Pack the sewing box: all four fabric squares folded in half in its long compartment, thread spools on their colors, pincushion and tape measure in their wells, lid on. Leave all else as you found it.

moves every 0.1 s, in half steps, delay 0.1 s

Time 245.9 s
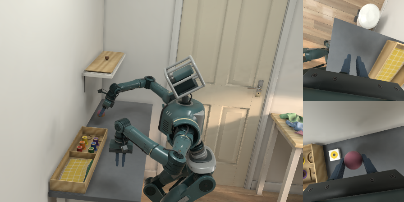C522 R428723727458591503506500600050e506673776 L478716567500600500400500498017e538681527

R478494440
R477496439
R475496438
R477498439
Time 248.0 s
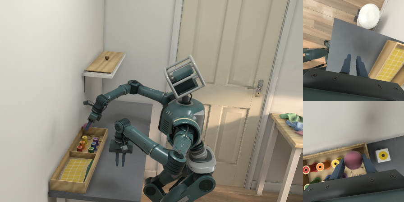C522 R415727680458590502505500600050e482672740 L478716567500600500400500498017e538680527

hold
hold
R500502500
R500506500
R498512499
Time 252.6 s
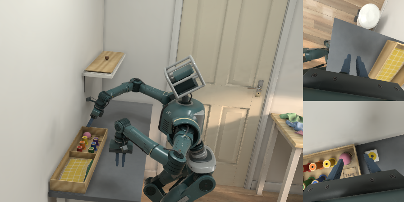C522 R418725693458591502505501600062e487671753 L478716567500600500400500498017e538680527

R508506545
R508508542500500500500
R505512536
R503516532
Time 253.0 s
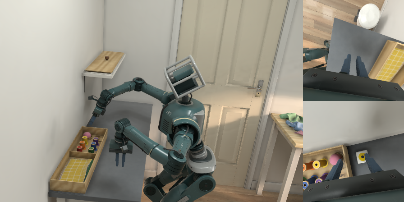C522 R419726702458591502505500600066e491673759 L478716567500600500400500498017e538680527

R500518526
R501516518500500500503
R501512511
R501506508
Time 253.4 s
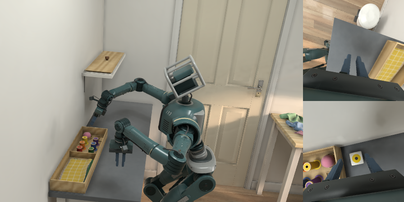C522 R420730707458591502505500600069e493674762 L478716567500600500400500498017e538680527

hold
R500502500
hold
hold
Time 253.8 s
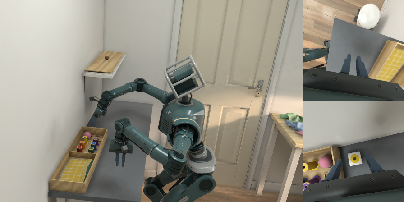C522 R420730708458591502505500600069e493675763 L478716567500600500400500498017e538680527

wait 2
R500502500
R500506500
R500512500
R500518500
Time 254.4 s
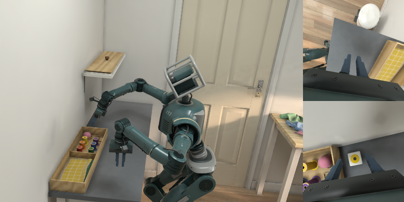C522 R420732708458591502505500600069e493675763 L478716567500600500400500498017e538680527

R500522500
R500522500
R500524500e498504499
R500524500e498504499
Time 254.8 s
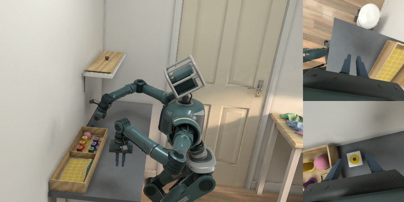C522 R420737708458591502505500600069e493677762 L478716567500600500400500498017e538680527

R500522500e498506499
R500524500
R498522499
R500520500
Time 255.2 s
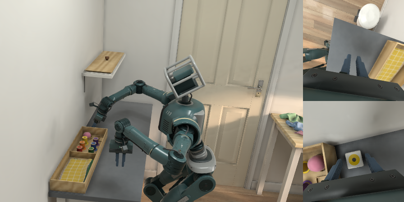C522 R419742708458591502505501600069e492679762 L478716567500600500400500498017e538680527

R500514500
R500508500
R500504500
hold
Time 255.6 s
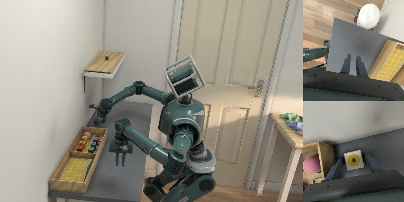C522 R420744708458591502505500600069e492680762 L478716567500600500400500498017e538680527

hold
hold
R500500500500500500460
R500500500500500500460
R500500500500500500460
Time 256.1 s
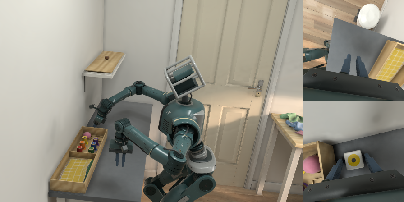C522 R420744708458591502505500600057e492680762 L478716567500600500400500498017e538680527

R500500500500500500460
R500500500500500500460
R500500500500500500490
R500500500500500500490
R500500500500500500490
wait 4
R500496500
R500492500
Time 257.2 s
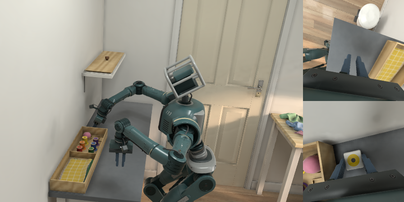C522 R420744708458591502505500600049e492680762 L478716567500600500400500498017e538680527

R500486500
R500480500
R500474500
R500468500
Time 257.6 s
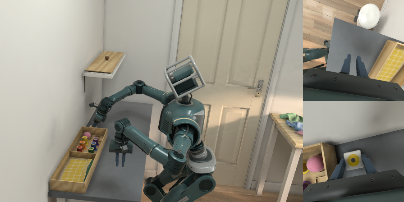C522 R420740708458591502505500600049e492678762 L478716567500600500400500498017e538680527

R501462498
R501456498
R505454491
R509454485
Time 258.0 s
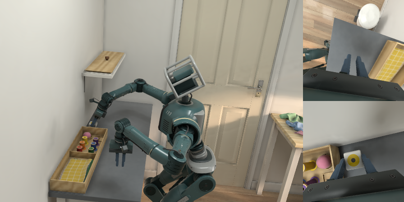C522 R420730707458591502505500600049e493674762 L478716567500600500400500498017e538680527

R513462477
R515472474
R516482470
R517488465e492484484
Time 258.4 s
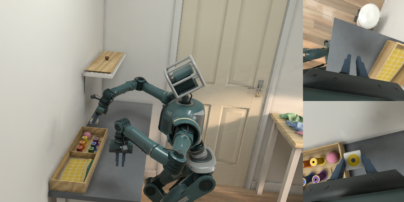C522 R423724702458591502505500600049e492671760 L478716567500600500400500498017e538680527

R518490461
R522492456
R522496456
R522496456
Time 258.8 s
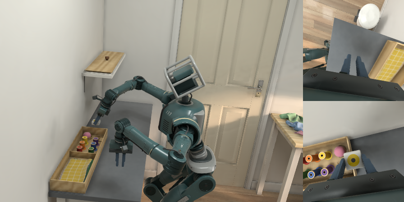C522 R428722692458591502505500600049e490669756 L478716567500600500400500498017e538680527

R520496458
R519498459
R518508461
R516518460
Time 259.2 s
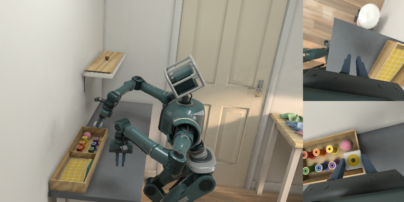C522 R432723683458591502505500600049e487668751 L478716567500600500400500498017e538680527

R511526473
R505528487
R502526494
R500520497
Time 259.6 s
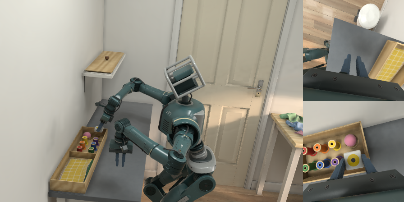C522 R434728679458591502505500600049e485670748 L478716567500600500400500498017e538680527

R500514500
R502510501
hold
hold
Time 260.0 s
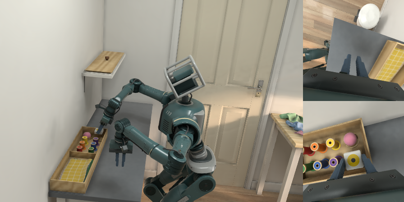C522 R434730679458591502505500600049e485671748 L478716567500600500400500498017e538680527

hold
R499502502
R499504502
R500506500
R500508500
R500514500
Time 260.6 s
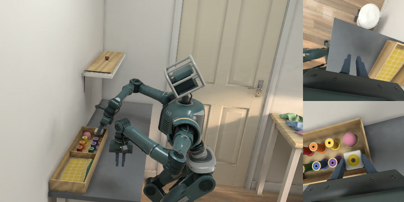C522 R434731680458591502505500600049e485672748 L478716567500600500400500498017e538680527

R500516500
R500518500
R503520500e498502496
R500520500
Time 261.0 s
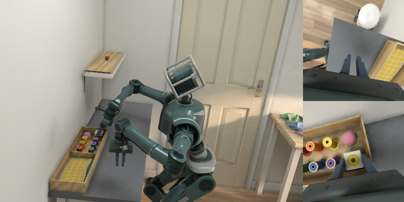C522 R434735680458591502505500600049e485673748 L478716567500600500400500498017e538680527

R500518500
R500518500
R500518500
R500514500
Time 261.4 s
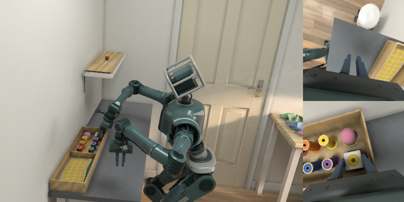C522 R434739680458591502505501600049e484675747 L478716567500600500400500498017e538680527

R500512500
R500508500
hold
R500500500
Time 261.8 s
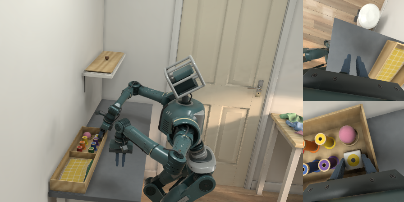C522 R434742680458591502505500600049e484676747 L478716567500600500400500498017e538680527

hold
hold
R500500500500500500510
hold
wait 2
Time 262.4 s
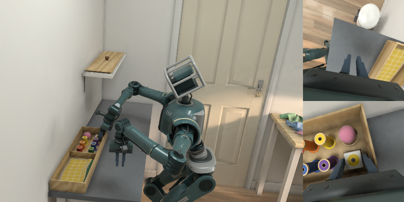C522 R434742680458591502505500600059e484676747 L478716567500600500400500498017e538680527

R500498500
R500492500
R500482500
R502472501
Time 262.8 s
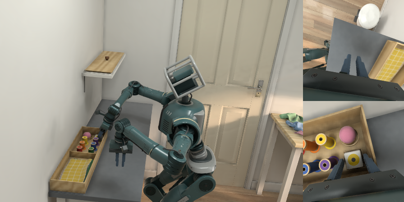C522 R434740679458591502505501600059e484675747 L478716567500600500400500498017e538680527

R502464501
R500460500
R500458500
R500460500
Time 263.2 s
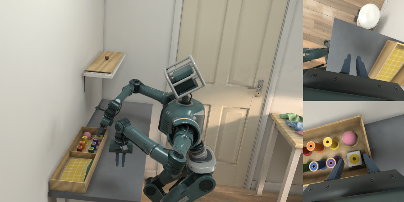C522 R434731680458591502505500600059e485672748 L478716567500600500400500498017e538680527

R501460498500500503500
R506464499501500506500
R508464499501500508500
R508468499501500508500
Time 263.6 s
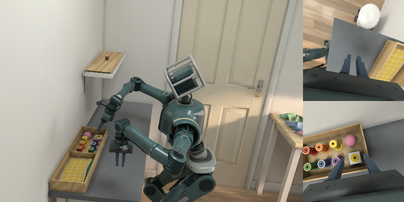C522 R435723680454589502505500600059e486668749 L478716567500600500400500498017e538680527

R508474499501500508500
R506482499e506484505
R503492500500500503500
hold
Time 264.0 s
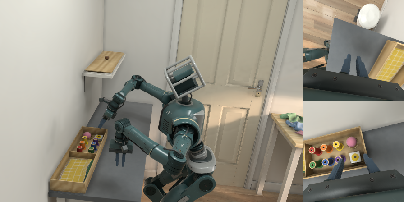C522 R437719679450587502505500600059e488665749 L478716567500600500400500498017e538680527

hold
hold
R502498504
R505496509
R509494517500500503500
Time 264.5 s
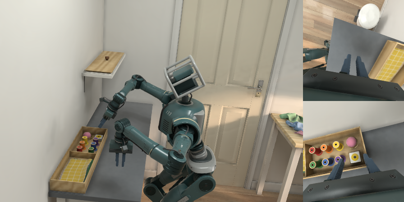C522 R437718680450587503505500600059e488665750 L478716567500600500400500498017e538680527

R513492523
R518488532500500503500
R522484540500500503500
R527478549500500503500
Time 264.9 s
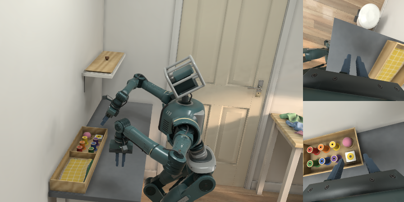C522 R441716687448585503505500600059e492664758 L478716567500600500400500498017e538680527

R531474557500500503500
R531472565499500504500
R531470567501500506500e558496558
R533470569
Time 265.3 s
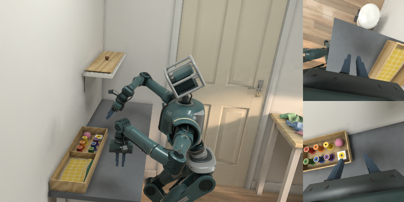C522 R448710701445583502505500600059e503664771 L478716567500600500400500498017e538680527

R531468570500500503500
R529466571500502503500
R529464571502502504500
R527464569502500504500
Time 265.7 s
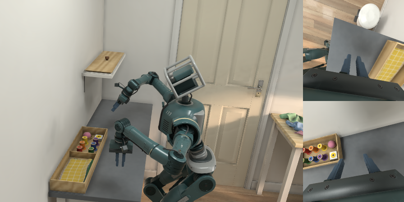C522 R454702717443582503506500600059e518667782 L478716567500600500400500498017e538680527

R526464571500500503500
R524464570500500503500
R520460572500500503500
R516462571500500503500
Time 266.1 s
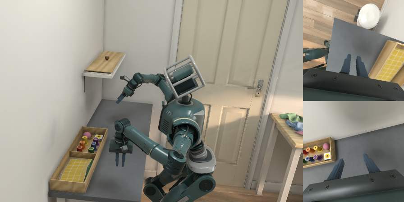C522 R459694732440580503505500600059e532672790 L478716567500600500400500498017e538680527

R513460571500500503500
R511458570500500503500
R510456569500500503500
R511456567500500503500
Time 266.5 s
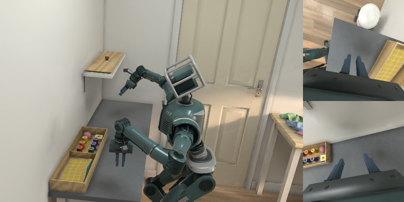C522 R461684748438579503505500600059e542677793 L478716567500600500400500498017e538680527

R510454569500500503500
R508456565500500503500
R506458561
R505462552502498501500
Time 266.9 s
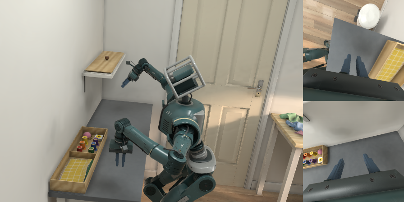C522 R463675762437578502504501600059e546679794 L478716567500600500400500498017e538680527

R504468544
R503474535500500503500
R503480528
R501486518
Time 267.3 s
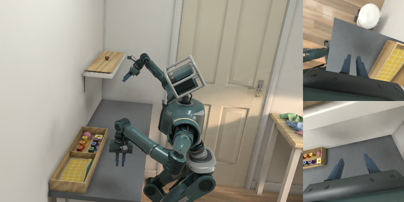C522 R464669770436577502503500600059e547679794 L478716567500600500400500498017e538680527

R500492510
R499496504
hold
hold
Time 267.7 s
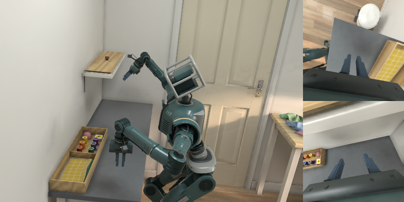C522 R463668771436577502504500600059e547679794 L478716567500600500400500498017e538680527

hold
B500502500
B500507499
B499515498
B499522498
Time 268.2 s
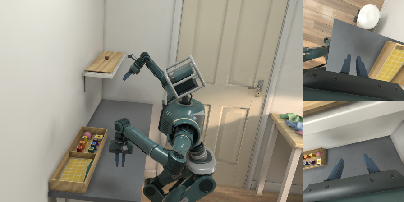C522 R464668769436577502504500600059e547679791 L478716564500600500400500498017e538680524

B498527498
B498530497
B498532497
B499531497
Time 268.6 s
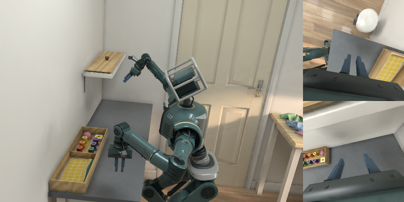C522 R466668757436577503505500600059e549679778 L478716552500600500400500499017e538680512

B499529497
B499524497
B499517498
B499509499
